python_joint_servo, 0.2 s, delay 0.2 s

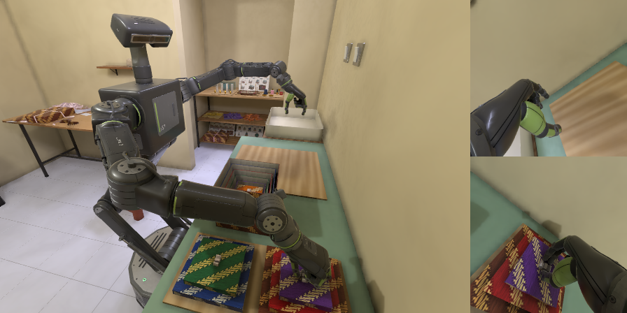R joints 78 45 -87 57 -102 45 -165, 662 -370 74, -1 1 -100, 100 3 -1, 21, tips 15 29 125, 23 65 125, 6 64 125, -10 40 66, -21 39 59. L joints 116 55 -110 82 87 -60 29, 603 350 280, 1 0 -100, -100 -1 -1, 43, tips 15 -7 125, 15 -86 126, 6 -44 75, -10 -40 66, -21 -39 60. Torso joints 413. Base. Camera 574 -729 581, -22 85 -47, 97 25 0
right.servo_j([1.360, 0.791, -1.527, 0.997, -1.779, 0.778, -2.887])
right.gripper.move(0.021)
right.move_thumb(0.015, 0.029, 0.125)
right.move_index(0.023, 0.065, 0.125)
right.move_middle(0.006, 0.064, 0.125)
right.move_ring(-0.010, 0.040, 0.066)
right.move_little(-0.021, 0.039, 0.059)
left.servo_j([2.024, 0.959, -1.919, 1.425, 1.518, -1.049, 0.507])
left.gripper.move(0.043)
left.move_thumb(0.015, -0.007, 0.125)
left.move_index(0.015, -0.086, 0.126)
left.move_middle(0.006, -0.044, 0.075)
left.move_ring(-0.010, -0.040, 0.066)
left.move_little(-0.021, -0.039, 0.060)
torso.move(0.413)
base.move(0.000, 0.000, 0.000)

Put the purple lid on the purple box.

right.servo_j([1.359, 0.793, -1.528, 1.001, -1.782, 0.777, -2.883])
right.gripper.move(0.013)
right.move_thumb(0.016, 0.035, 0.125)
right.move_index(0.023, 0.061, 0.125)
right.move_middle(0.006, 0.060, 0.125)
left.gripper.move(0.042)
left.move_ring(-0.010, -0.040, 0.067)
